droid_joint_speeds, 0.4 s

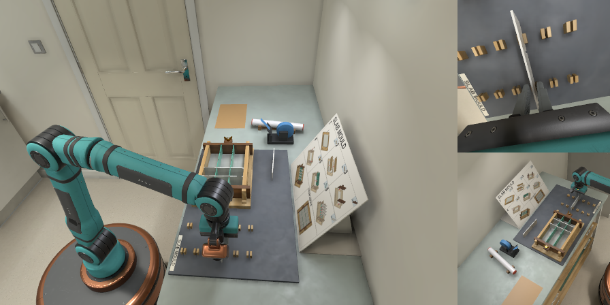R joints 32 5 95 0 80 75, 616 -342 51, 0 0 -100, 96 -29 0, 15. Camera 593 -861 845, 10 77 -63, 98 -19 -7

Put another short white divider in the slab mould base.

[0.00, 0.00, 0.00, 0.00, 0.00, 0.00, 1.00]
